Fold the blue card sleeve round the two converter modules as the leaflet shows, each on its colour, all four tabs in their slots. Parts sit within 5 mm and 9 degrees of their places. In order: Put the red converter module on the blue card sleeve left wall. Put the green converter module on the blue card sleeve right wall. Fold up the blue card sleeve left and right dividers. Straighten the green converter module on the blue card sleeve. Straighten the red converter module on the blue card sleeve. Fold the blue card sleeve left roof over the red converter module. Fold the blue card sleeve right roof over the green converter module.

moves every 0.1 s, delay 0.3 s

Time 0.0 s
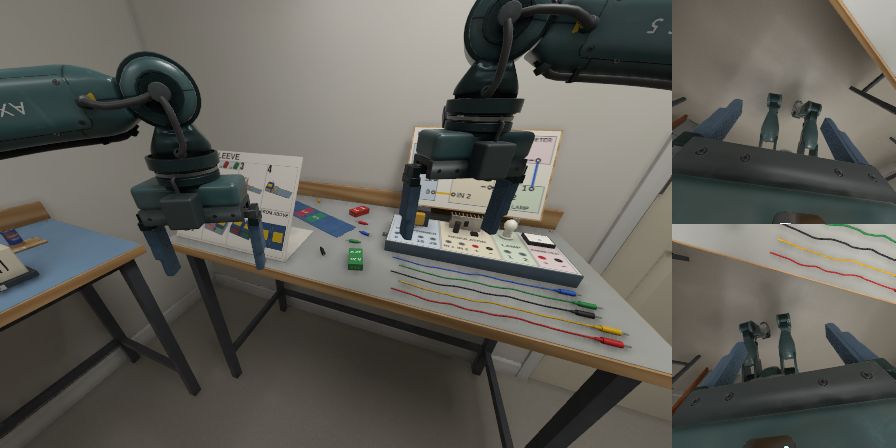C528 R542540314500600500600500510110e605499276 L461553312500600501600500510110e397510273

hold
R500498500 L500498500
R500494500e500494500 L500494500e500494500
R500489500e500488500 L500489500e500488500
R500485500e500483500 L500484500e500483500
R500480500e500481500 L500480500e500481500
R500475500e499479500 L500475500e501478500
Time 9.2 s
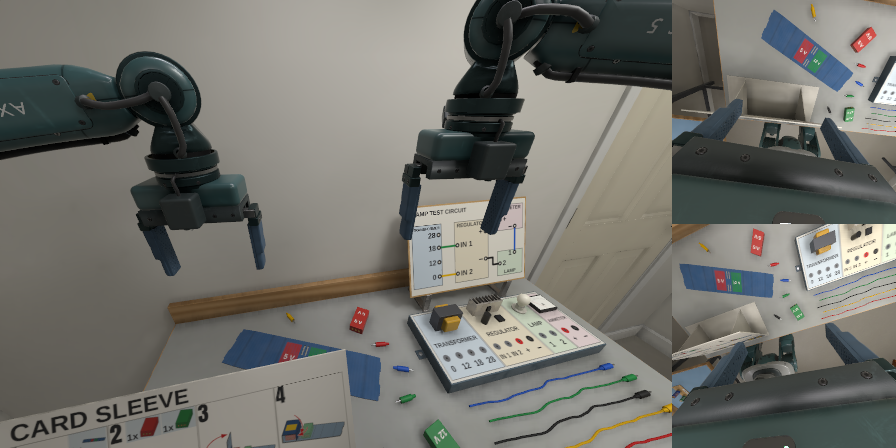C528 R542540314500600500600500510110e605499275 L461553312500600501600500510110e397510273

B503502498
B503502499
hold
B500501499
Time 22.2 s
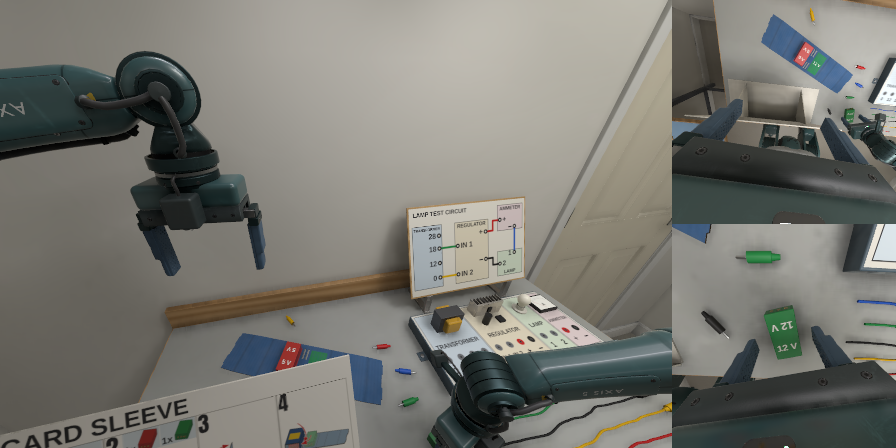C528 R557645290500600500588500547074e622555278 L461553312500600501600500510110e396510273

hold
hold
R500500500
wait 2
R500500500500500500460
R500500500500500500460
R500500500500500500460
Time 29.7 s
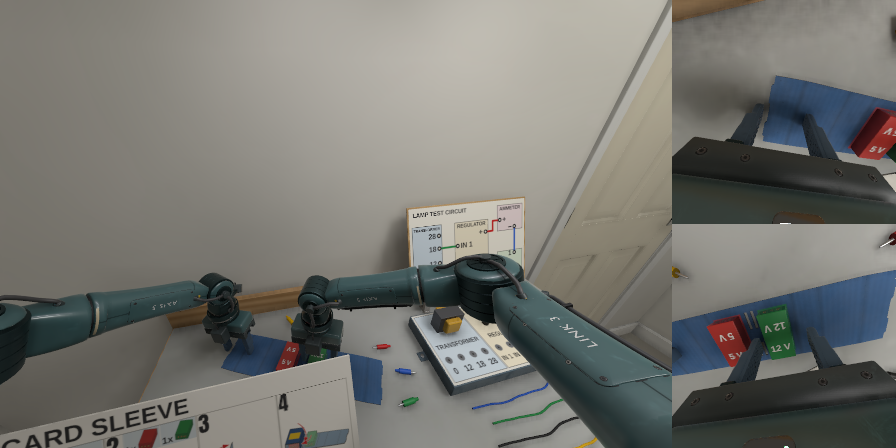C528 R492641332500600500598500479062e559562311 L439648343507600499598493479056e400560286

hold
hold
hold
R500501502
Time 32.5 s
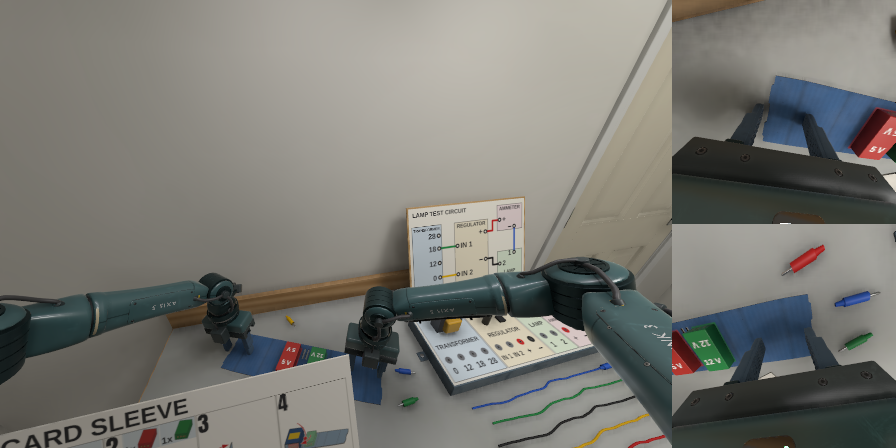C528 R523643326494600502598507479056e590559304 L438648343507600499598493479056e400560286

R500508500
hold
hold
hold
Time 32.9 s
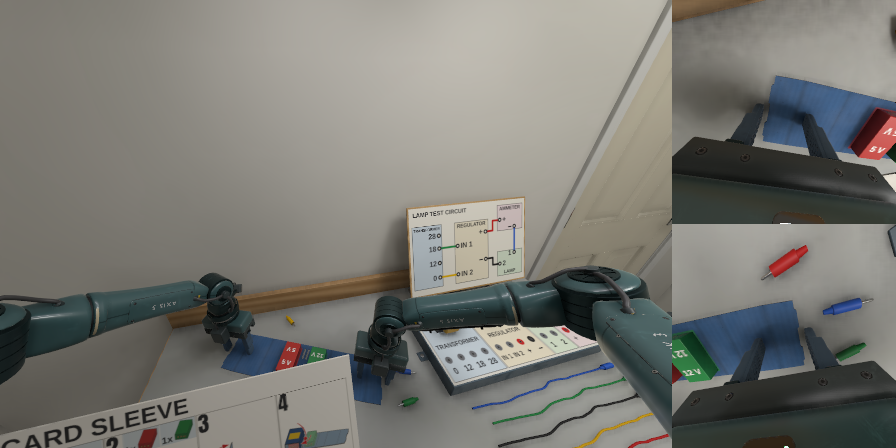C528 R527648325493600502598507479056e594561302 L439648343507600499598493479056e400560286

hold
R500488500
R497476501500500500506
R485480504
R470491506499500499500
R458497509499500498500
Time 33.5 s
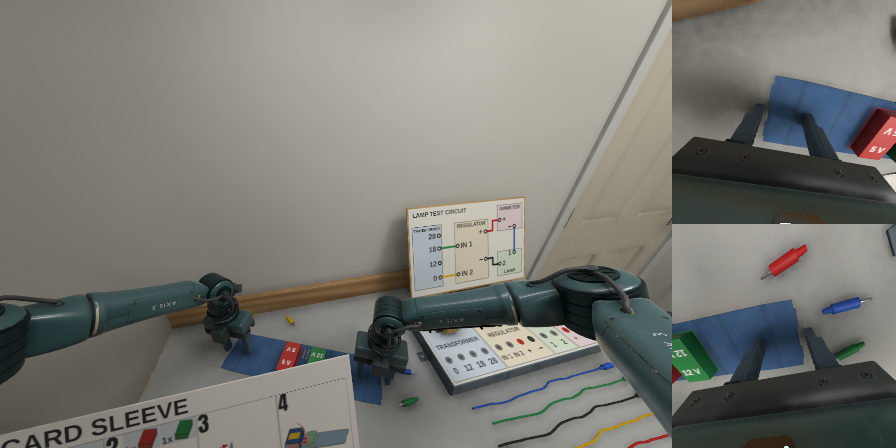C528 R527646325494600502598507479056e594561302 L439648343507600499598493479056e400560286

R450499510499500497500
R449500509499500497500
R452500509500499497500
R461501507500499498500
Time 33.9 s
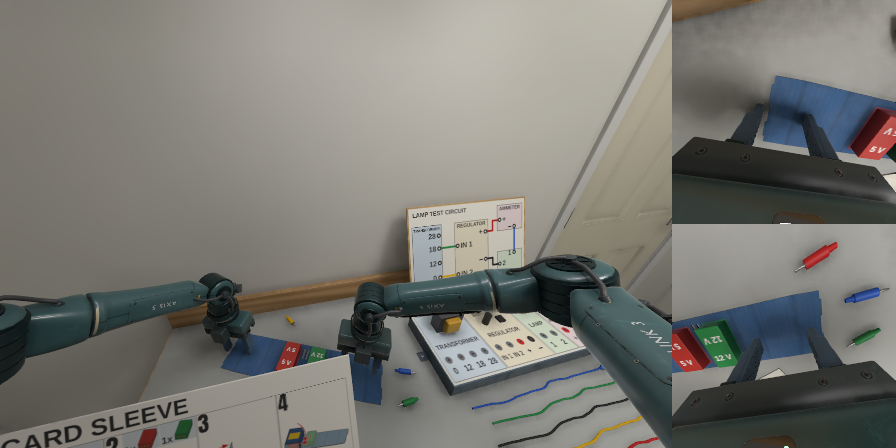C528 R512641328496600501598504479062e578560309 L439648343507600499598493479056e400560286

R472502505500500499500
R486501503
hold
R501500501500500500500
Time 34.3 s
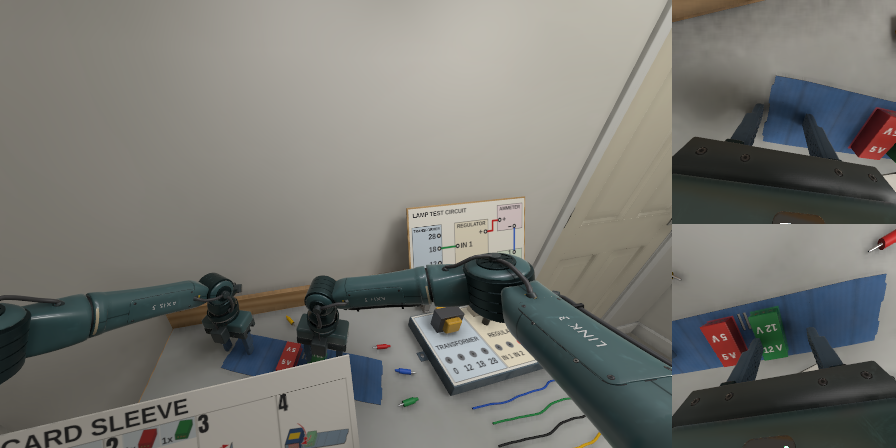C528 R494641332500600500598500480062e560562311 L439648343507600499598493479056e400560286

hold
hold
hold
R500507501
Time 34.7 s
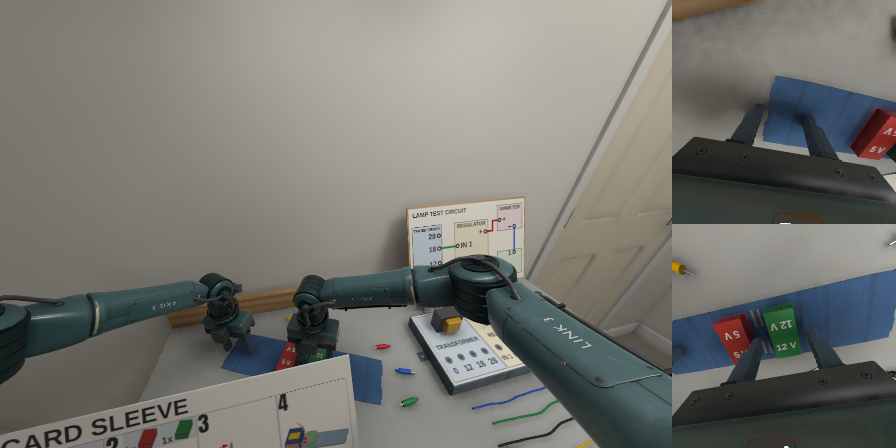C528 R491641332500600500598500479062e559563311 L439648343507600499598493479056e400560286

R500513502500501500500
R500514501
R500512501
R500508500
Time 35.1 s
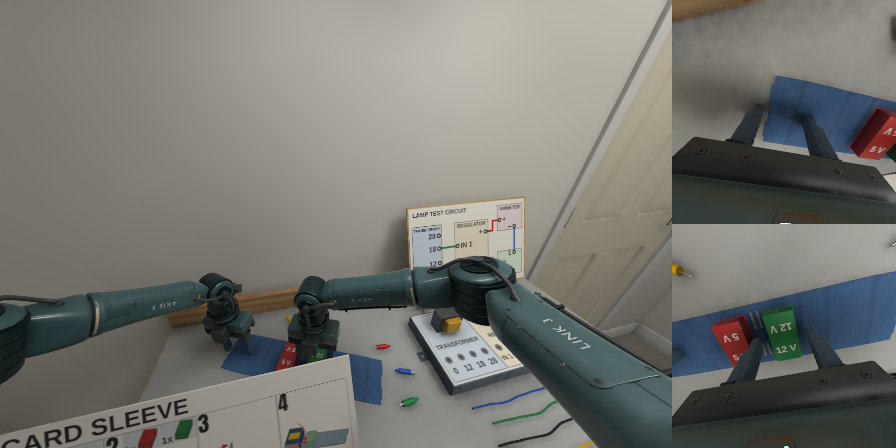C528 R491643333500600500598500479062e558563311 L439648343507600499598493479056e400560286

hold
hold
hold
hold
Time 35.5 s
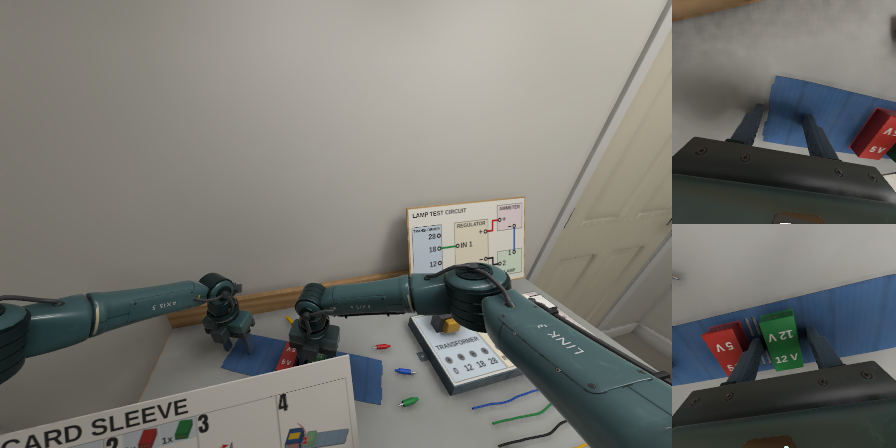C528 R492647333500600500598500479062e557566310 L439648343507600499598493479056e400560286

R500487501
R503476500500500500494
R517482497500500501500
R535496493500500502500e540491499
R549503491501500503500e551492495
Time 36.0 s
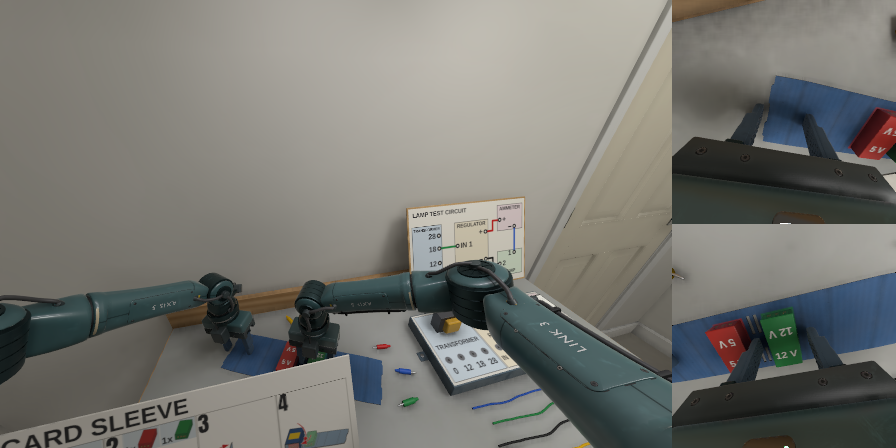C528 R492643333500600500598500479062e558565310 L439648343507600499598493479056e400560286

R553504489501500503500
R552505489500500503500
R547507490500500503500
R533511493
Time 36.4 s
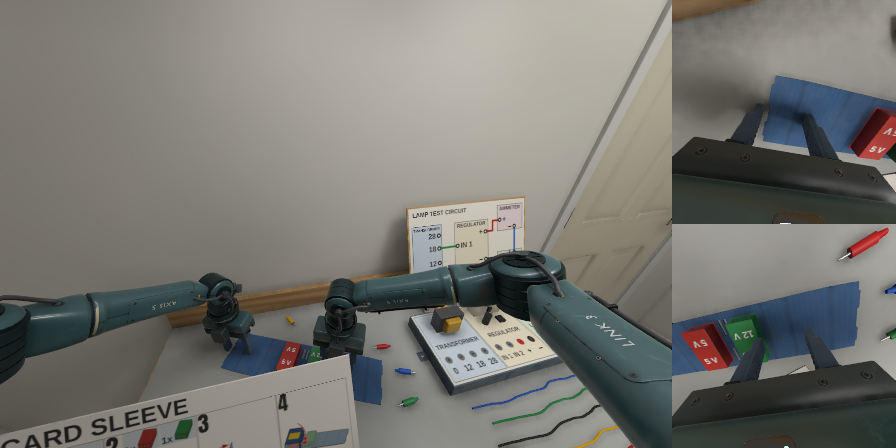C528 R511641329496600502598504479056e580559308 L438648343507600499598493479056e400560286

R518513496
R507513499
R503513500
R500508500
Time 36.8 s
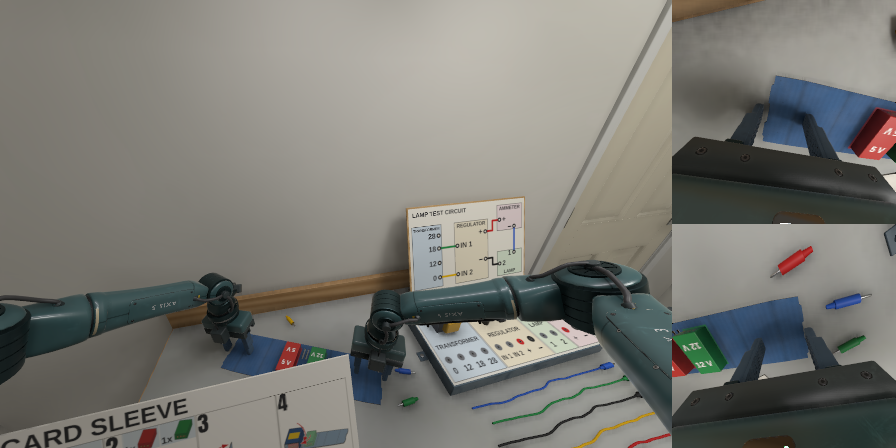C528 R525645325493600502597507479056e593560303 L438648343507600499598493479056e400560286

hold
hold
hold
hold
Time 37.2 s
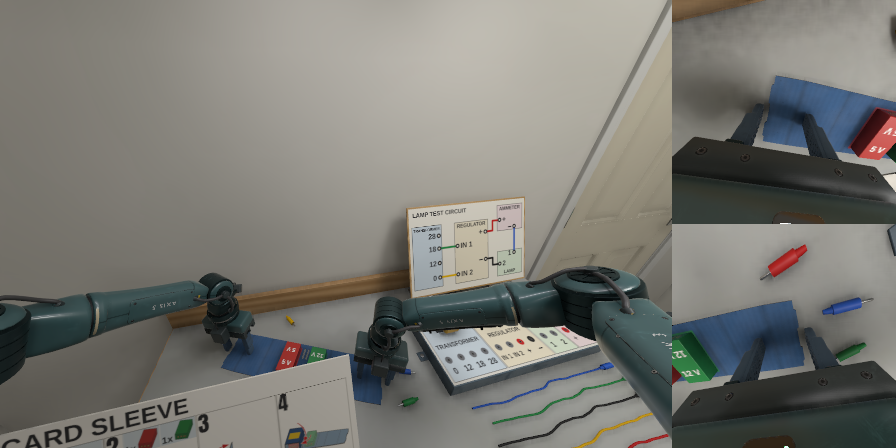C528 R527648325494600502597507479056e594562302 L439648343507600499598493479056e400560286

R496502501 L503502499
R493502501 L506502498
R490502502 L509502497
R490502502 L509502498
R492502501500500500500 L506502499500501502500
R494502501499499497500 L504503499500501504500
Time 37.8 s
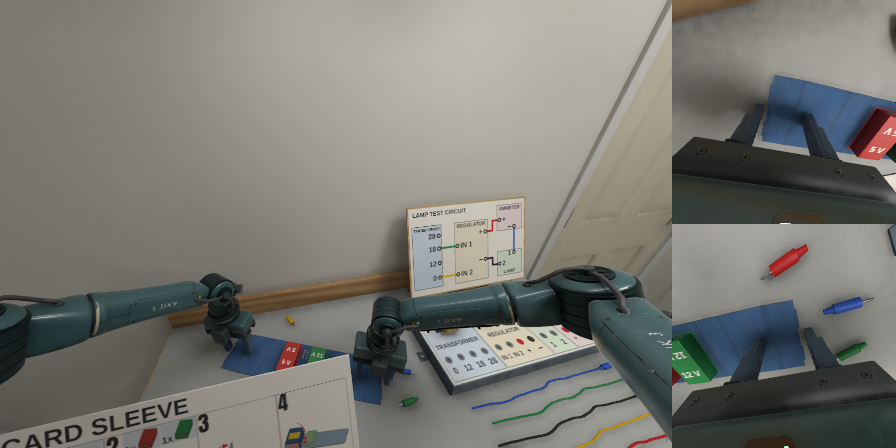C528 R526648325495600502597505478057e592562303 L440648343506600499598494479056e400560286

R494502501499499496500 L504501499501500504500
R494501501499499496500 L504501500501500505500
R494501501499499495500 L505501500501500506500e509494507
R494501501499499495500 L505501500501500506500
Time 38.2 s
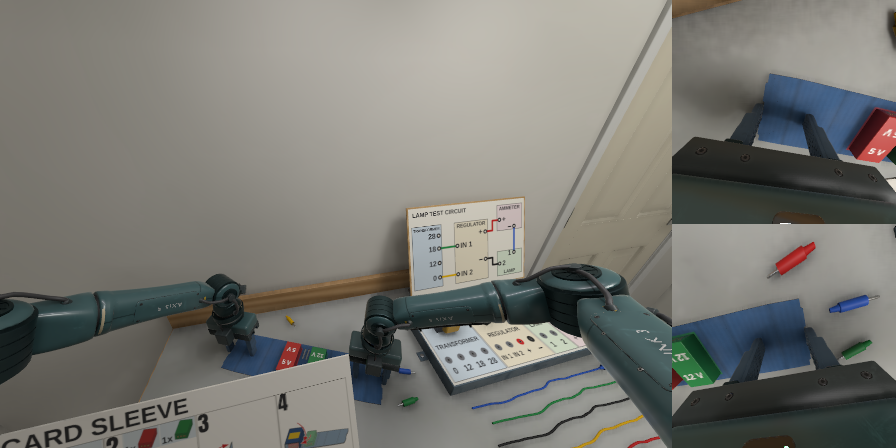C528 R524649326499600501598501478057e589562305 L440649343502600500598498479056e401559287

R494501501498499495500 L505501500501500506500
R494501501498499494500 L505501500501501506500
R493501501499499495500 L505501500501501505500
R493501501499499496500 L504501499501500504500
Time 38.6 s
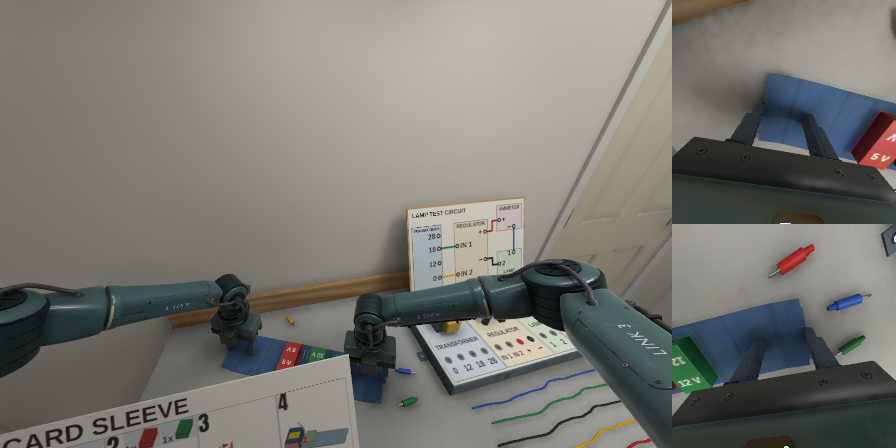C528 R524648326509600498597491478057e583561307 L441648343491600502597509479056e405557290

R493499501 L505500499500500503500
R493497501500500500500 L505498499
R495497500 L504497499
R497496501 L502495500500500499500
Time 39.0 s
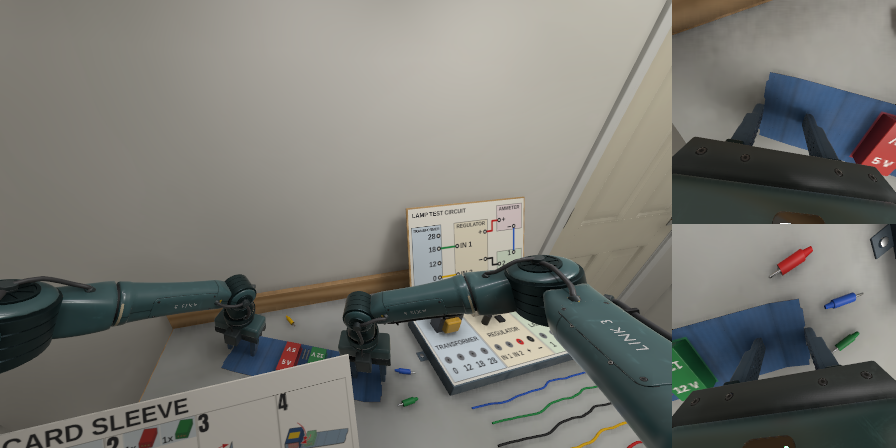C528 R524647326517599496596483479056e579561309 L441647343484599504596517479055e407556291

R501498500501499503500 L499498500500500497500
R504501500501500506516 L496502501499500495516
R504503499501500508500 L496504500498500492500
R502504499502500508530 L498504500498499491530
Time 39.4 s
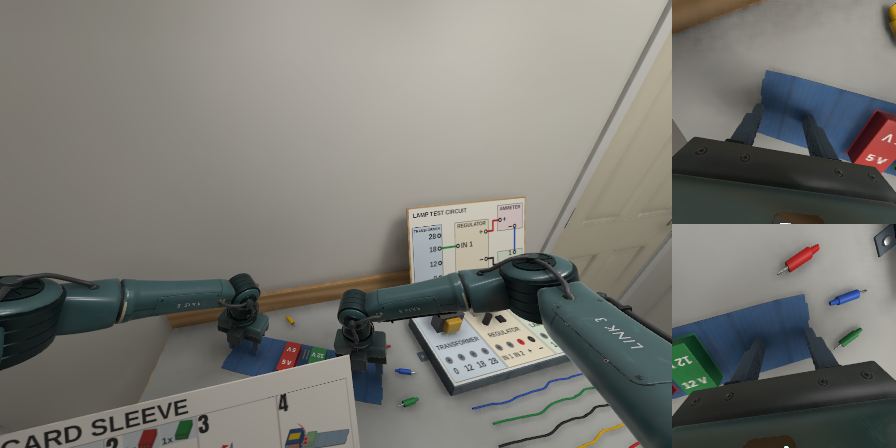C528 R522646326516599497596483479056e579560309 L443645342484599504596516478056e407555291

R498506500502500507500 L502506500498500492500
R495508501501500507500 L505508500499500494500
R496506501 L504506500500500496500
hold
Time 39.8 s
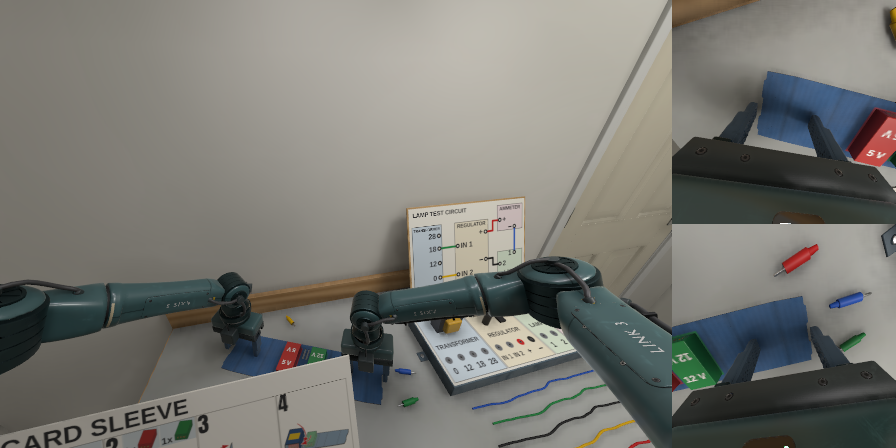C528 R523647326506600499597494479076e585561306 L441647342494600501598506479076e404556289

hold
hold
hold
R505499499500500500469 L495499501500500500468
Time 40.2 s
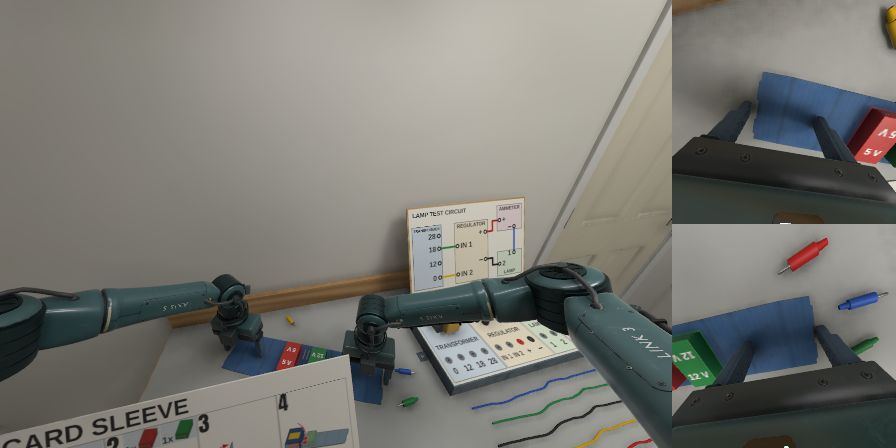C528 R522649326500600500598500479087e587562306 L443649342500600500598500478088e403558288

R510497498 L489496502
R512494498500500501500 L489493502499500497500
R509493498500500502500 L495494501498500494500
R505496499501500504500 L498502501499500495500
R501501500501500505500 L500509500
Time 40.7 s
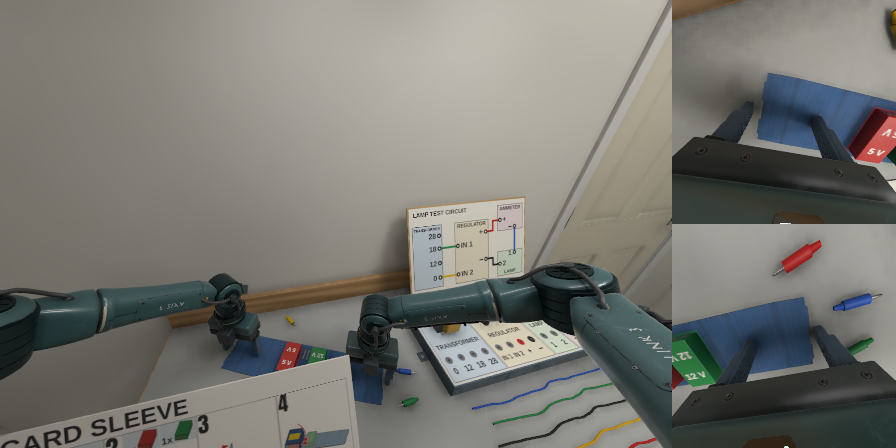C528 R525648325500600500598500479072e590561304 L440647343501600500598499478073e401558287

R500506500 L500508500
R500509501500500501500 L500503500
hold
hold
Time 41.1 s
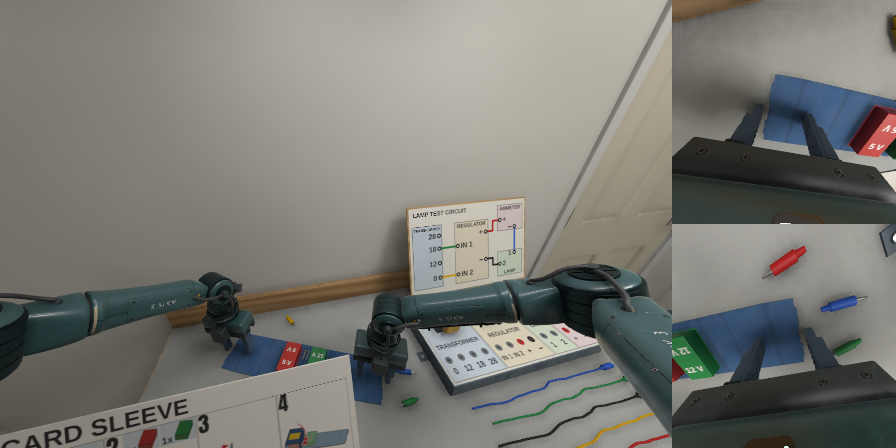C528 R526647325494600501598506479056e594561302 L439649343507600498597493478056e400560286

R500502500
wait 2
R496502500 L503502499
R493502501 L506502499
R491502501 L508502498
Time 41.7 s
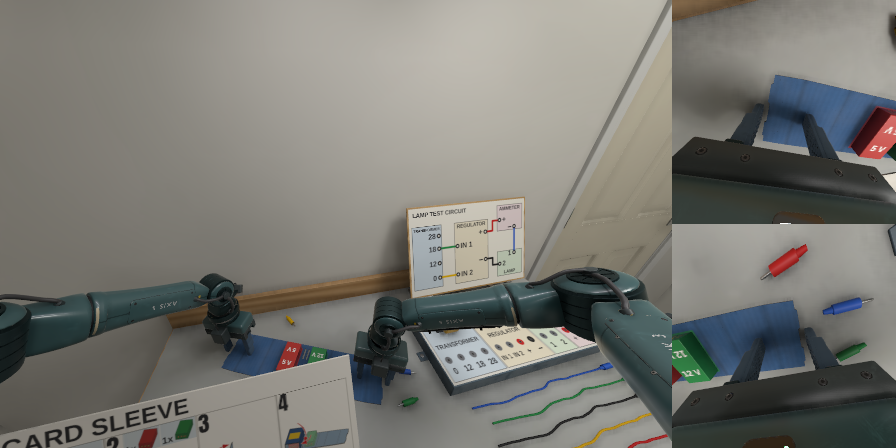C528 R527648325494600502598506479056e594562302 L439649343507600499597493478056e400560286

R491502501 L509502498
R493502501500500499500 L506502499500500502500
R494502501499500497500 L505502499500500504500
R494501501499500497500 L505501499501500504500
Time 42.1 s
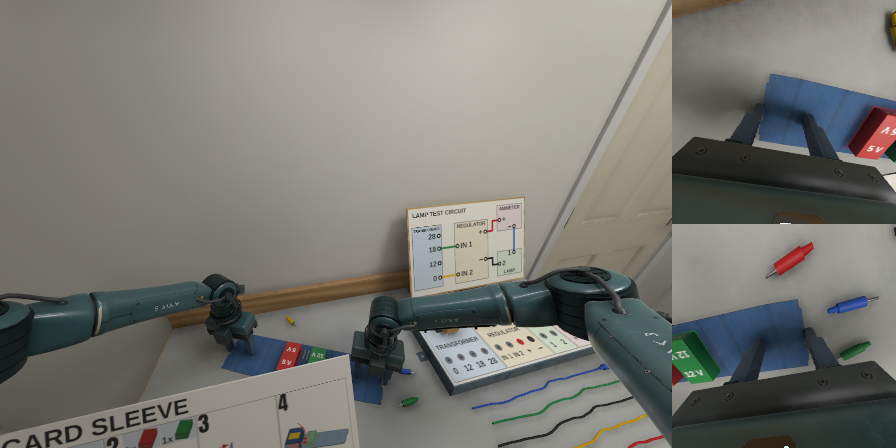C528 R525649325495600501598505479057e592562303 L441649343506600499597494478057e401560287

R494501501499500496500 L505501499501500505500
R494501501499500495500 L505501499501500506500
R494501501499500495500 L505501499501500506500
R494501501499500495500 L505501499500500505500
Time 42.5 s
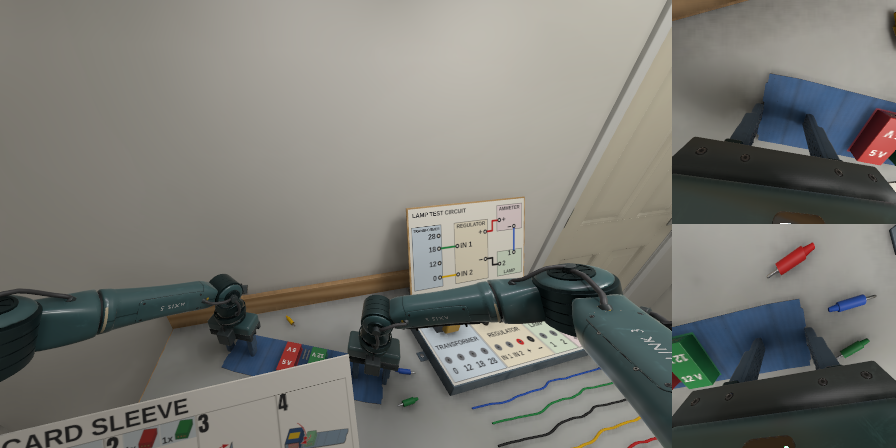C528 R525648326502600500598498478057e589562305 L441648343499600501598501479057e402559288

R494501501499500494500 L505501499500501505500
R493501501499500495500 L505501499501501505500
R493501501499500496500 L504501499501500505500
R494500501 L504499499
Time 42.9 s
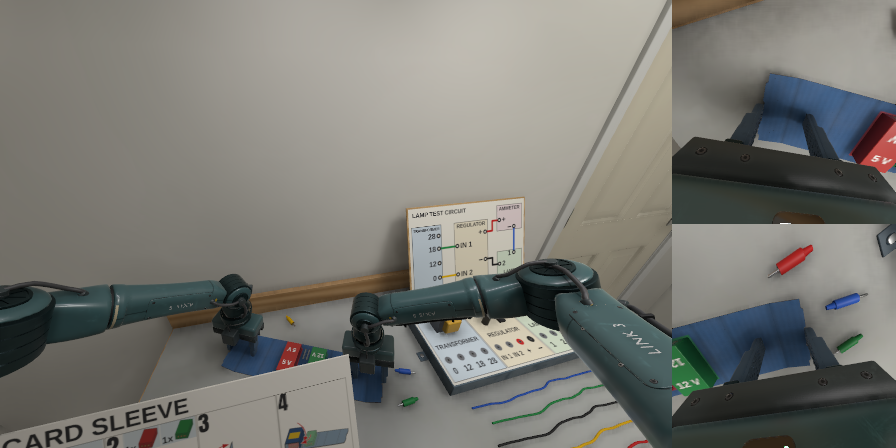C528 R525648326512599498597488478056e584562307 L441648343489599503597511479056e405557290

R493498501 L504498499
R495498500 L503496499
R498498500 L502495500
R501499500500500502500e503496500 L499498500499500498500
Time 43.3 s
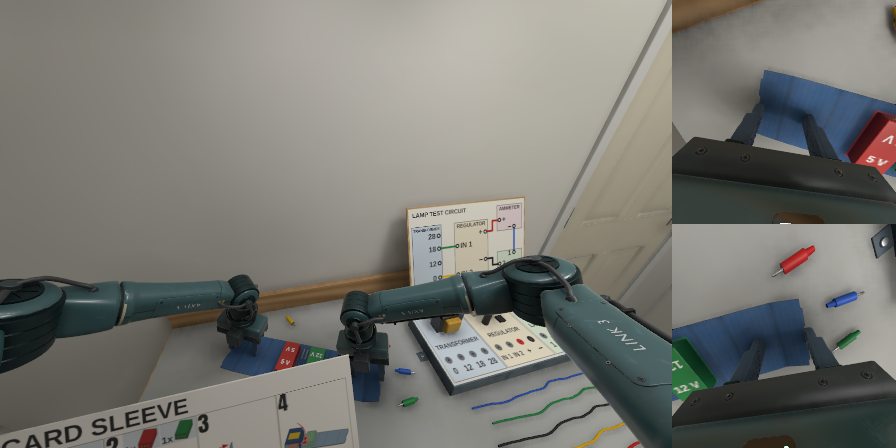C528 R523647326517599497596483478056e579561308 L442647342484599504596517479056e407556291

R503502500501500505516 L496502501499500495516
R504503499501500508500 L495504501499500492500
R502502499501500509532 L498504500498500491528
R498504501502500508500 L502507499498500492500
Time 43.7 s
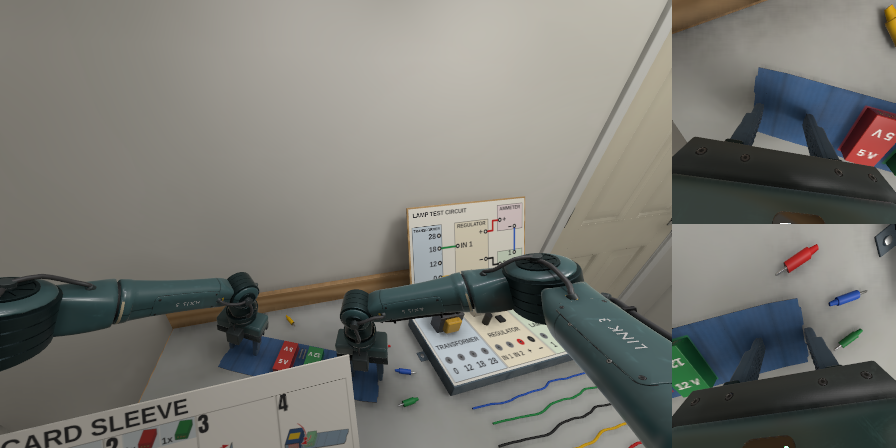C528 R523646326513599497597487478056e581560308 L442646342487599503597513479060e406555290

R495507501502500506500 L505509499499500493500
R496506500501500504500 L504506500
hold
hold
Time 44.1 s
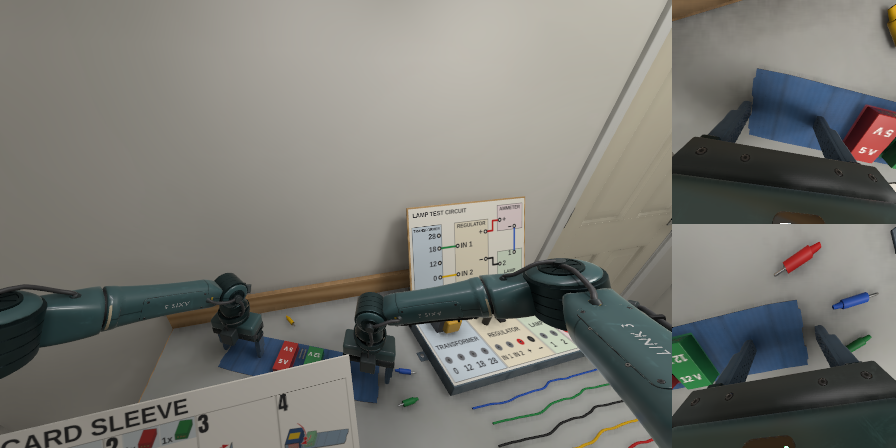C528 R522648326501600500598499478088e586562306 L443648342499600500598501478088e403558288

hold
hold
R506499499499500499468 L496500501500500500468
R511496498499500500500 L491497502
R509491498500500502500 L488494503499500499500
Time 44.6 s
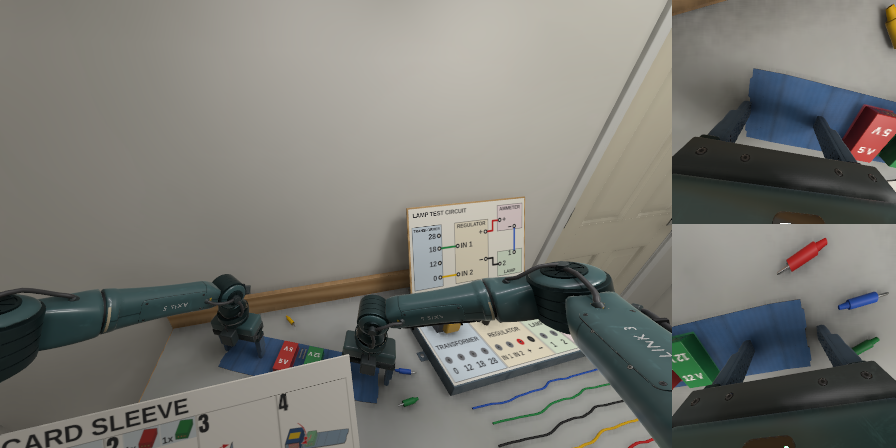C528 R522648326500600501598501478088e587562306 L443648342500600500598500478088e403559288

R503489499501500504500 L488493503499500498500
R498496500501500504500 L490497502499500496500
R496504501501500504500 L493501502499500495500
R497509501 L496506501e500502500
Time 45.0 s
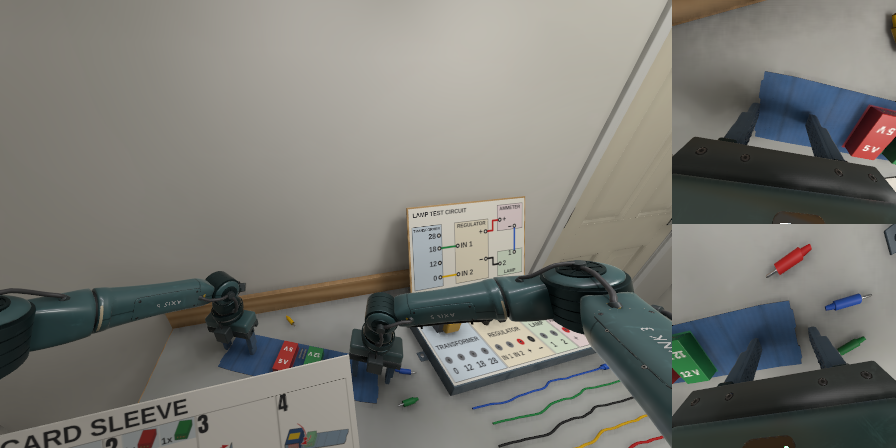C528 R525645325497600501598504478057e592560304 L438646343502600499598498478056e401558287

R499510500 L499508500500500499500
R499507500 L501506500
hold
hold
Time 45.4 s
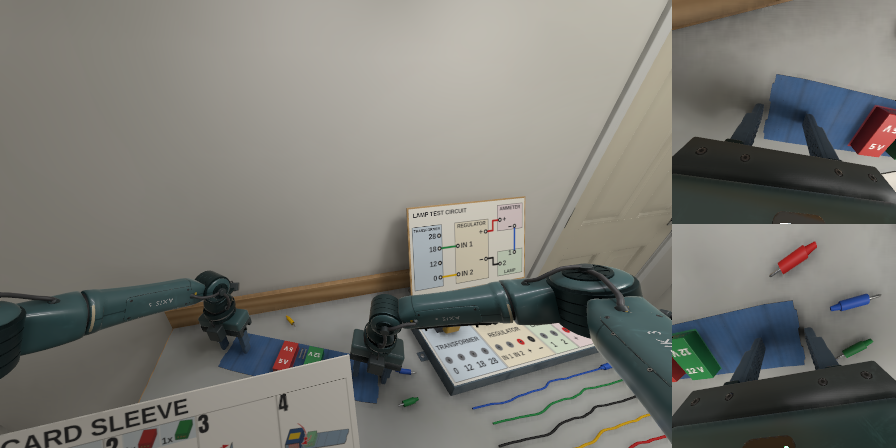C528 R524648325493600502597507478056e592562303 L436648344507600498597493478056e400559286

hold
hold
R497502501 L503502499
R494502501 L506502499
R491502502 L509502498
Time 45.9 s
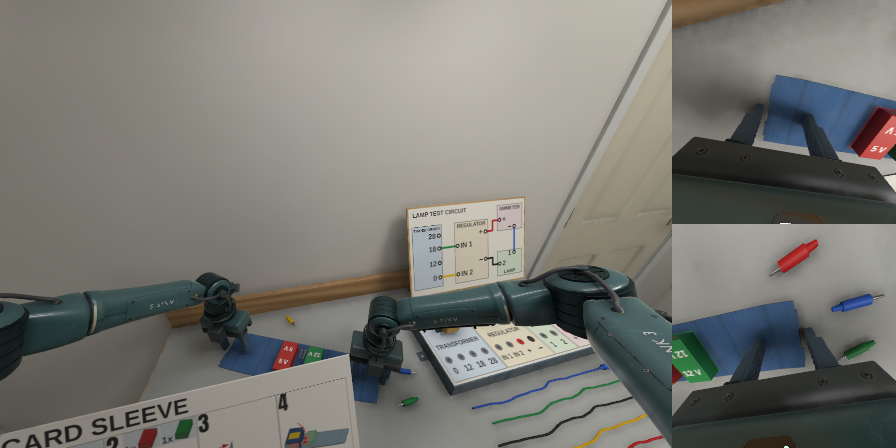C528 R524648325494600502597507478056e592562303 L436648344506600499597493478056e400559286

R491502502 L509502498
R493503501500500499500 L506502499500500502500
R494503501499500497500 L505503499501500504500
R494502501499499496500 L504502499501500504500
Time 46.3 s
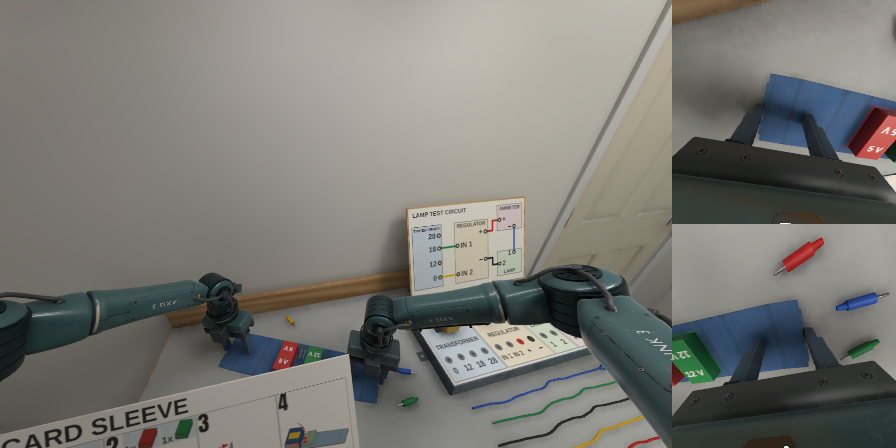C528 R522648326495600501597505478057e590562304 L438648343506600499597494478057e400559287

R494501501499499496500 L504501499501501505500
R494501501499499495500 L505501499501501506500
R494501501499499495500 L505501499501500506500
R493501501498499495500 L505501499500500506500
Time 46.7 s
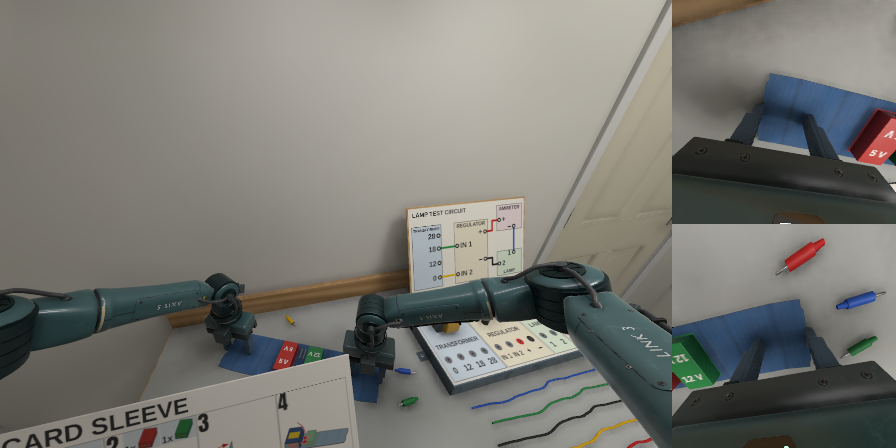C528 R522648326503600500597497478057e585562306 L438648343498600501598503478057e402558288

R493501501498499495500 L505501499500501506500
R493501501499499495500 L505501499501501505500
R493502501499499495500 L503502499501500504500
R493501501 L504500499500500503500
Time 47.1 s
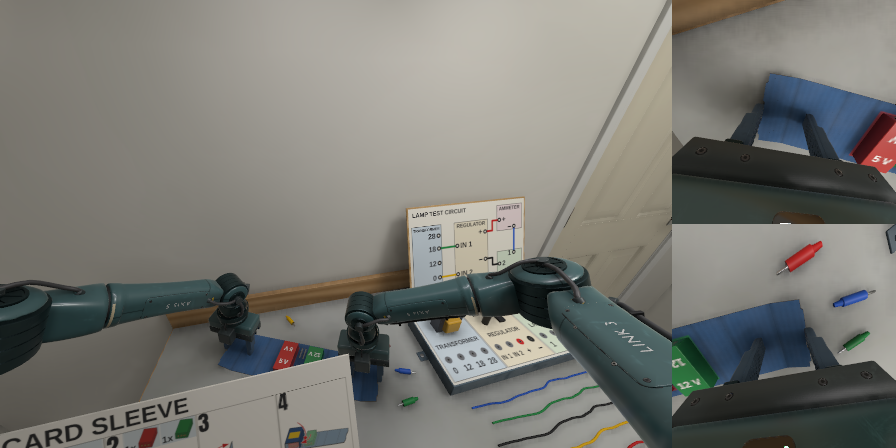C528 R522647326513599497597487478056e579561308 L439647343487599503597513478055e405556290

R493500501 L504498499
R496500500 L503497500
R498499500 L502496500500500499500
R501500500501500503500 L499498500499500497500
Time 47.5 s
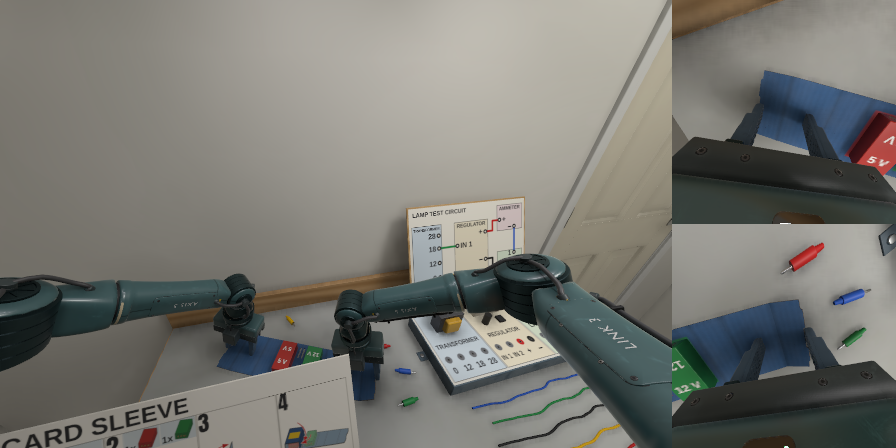C528 R521647326517598496596482478056e576561309 L440647343483598504596518478056e407555291

R503502499501500506516 L496502501499500495516
R504502499501500507500 L496504501499500492500
R502501500502500508530 L498504500498500491526
R498504500502500508500 L501506500498500492500
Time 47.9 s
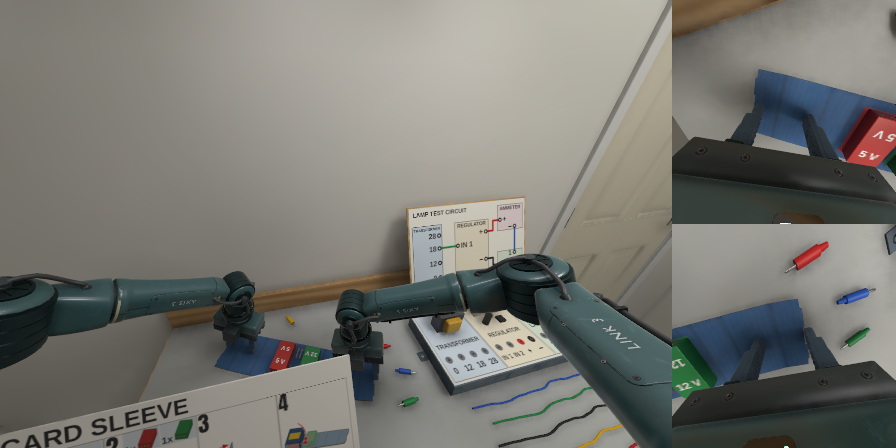C528 R521647326512599497597487478057e579561308 L440646343487599503597513478062e405555290

R495507500501500507500 L505508499499500494500
R497505501 L504506499500500496500
R498503501
hold
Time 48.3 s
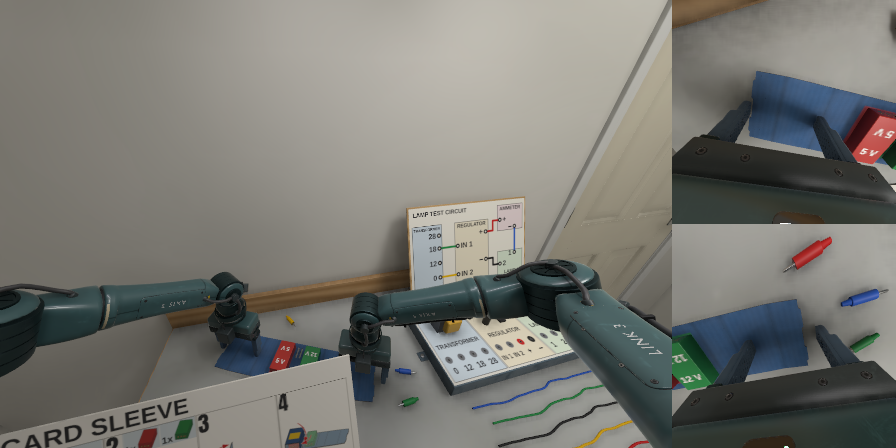C528 R520648326501600500598499478087e585562306 L440648343499600500597502478088e403558288

hold
hold
R506499499500500500469 L496500501499500501468
R511496498 L491497502
R508491499500500502500 L487494502500500499500
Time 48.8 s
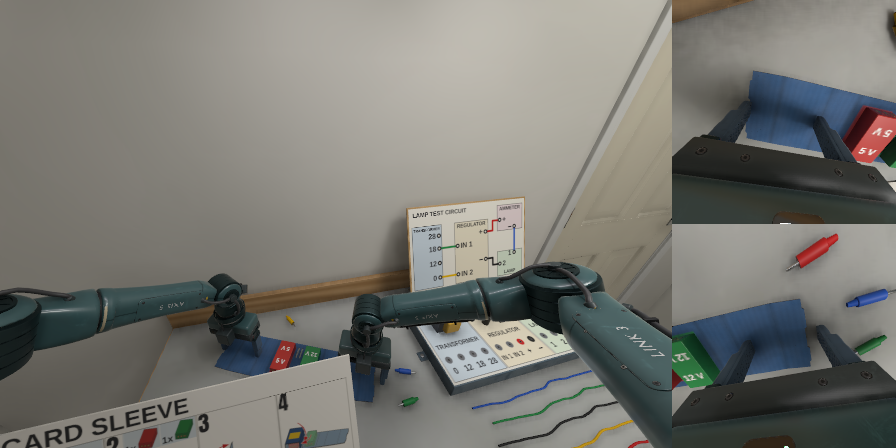C528 R520648326500600500598500478087e585563306 L440648343501600501598500478088e402558288

R502488500501500504500 L488493502500500497500
R497494500501500504500 L491497501499500496500
R496504501500500503500 L493501501499500495500
R497511500500500502500 L496506500
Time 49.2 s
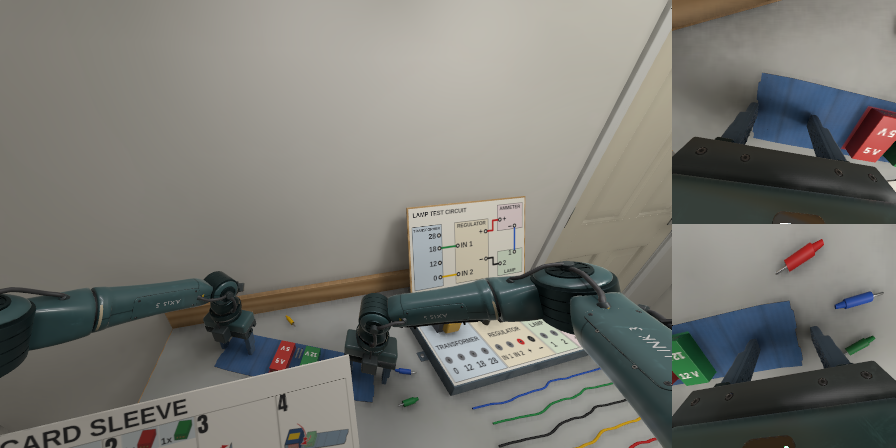C528 R523646325497600501598503479062e590561304 L436647343502600500597498478060e400557286

R499511500 L499509500
R500507500 L501506500
hold
hold
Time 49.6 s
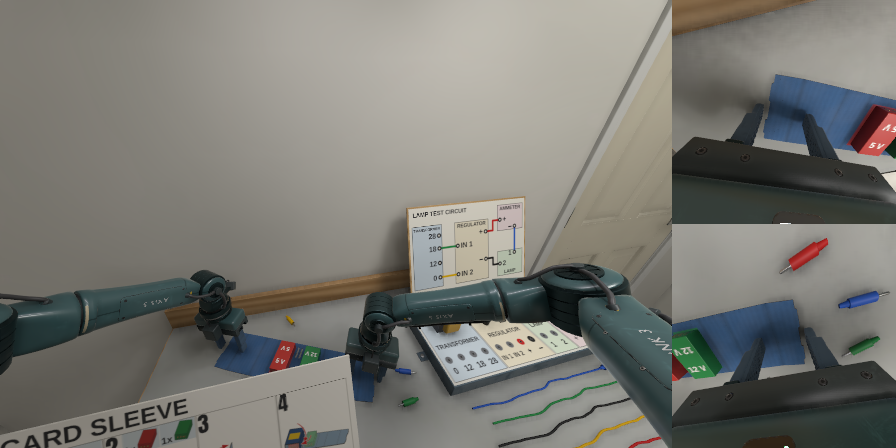C528 R522647326493600501597507479056e590562304 L434647344507600499597493478056e398559285

hold
hold
R498502501 L503502500
R495502502 L506502499
R492502502 L509502498499500499500
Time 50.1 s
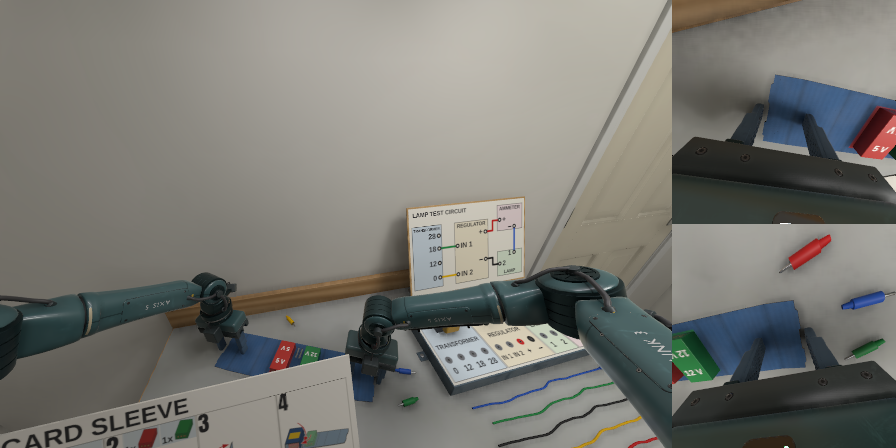C528 R521648326494600502597507479056e590563304 L434648344506600499597494478056e399559285

R491502502 L508502499
R493503502500500499500 L506502499500500501500
R494503501499500497500 L505503499501500504500
R494502501499499496500 L505502500501500505500
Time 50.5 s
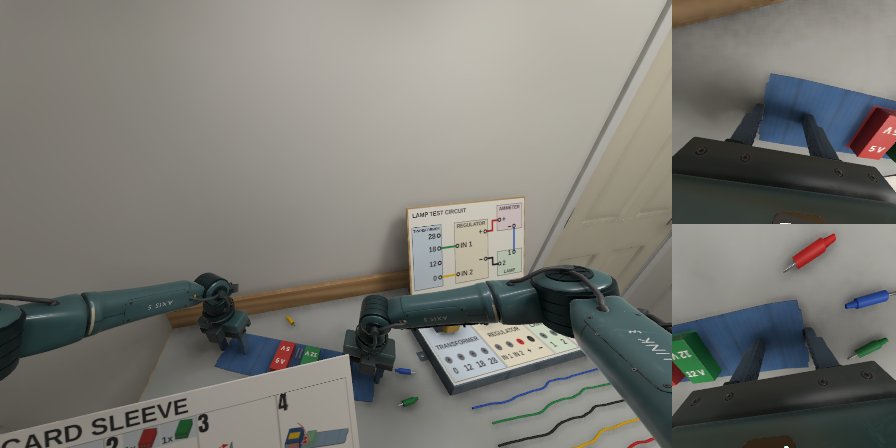C528 R520648326495600501597506478057e588563305 L436648343506600499597494478056e399559286

R494501501499499496500 L505501500501500505500
R494501501499499495500 L505501500501500505500
R493501501499499495500 L505501500501500506500
R493501501499499495500e482497506 L505501500501500506500e508494506
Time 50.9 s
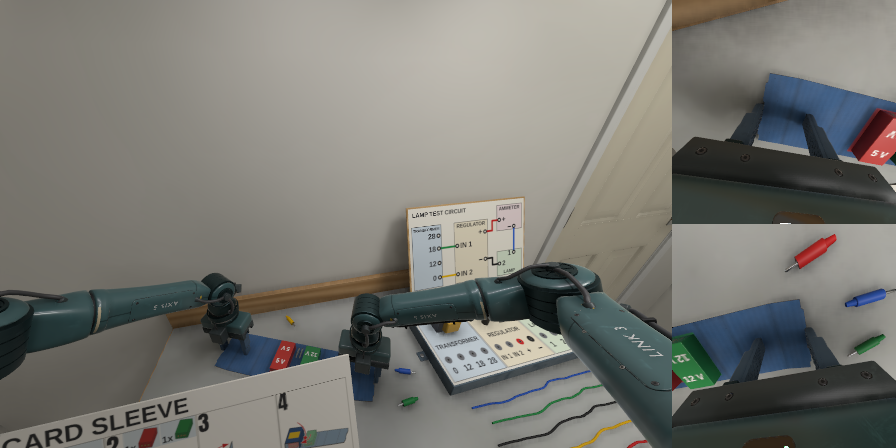C528 R520648327502600500598498478057e584563307 L436648344498600501598502479056e401558287

R493501501498499495500 L505501500501501505500
R492501501499499495500 L505501500501501505500
R493502501499499496500 L504502499501500505500
R493501501499499498500 L504500499500500503500
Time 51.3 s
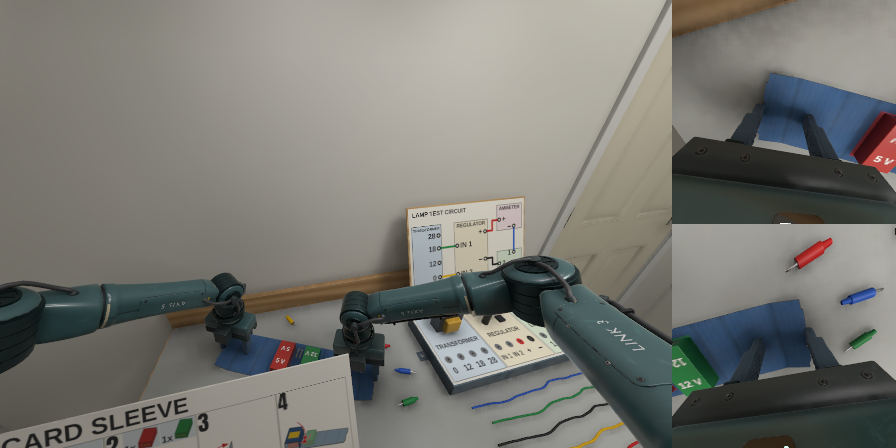C528 R519647327512599498597488478056e579561309 L436647344489599503597512479055e403556289

R493501501 L505498499
R496501501 L503496500
L502496500
R501501500501500503500 L499499500500500497500
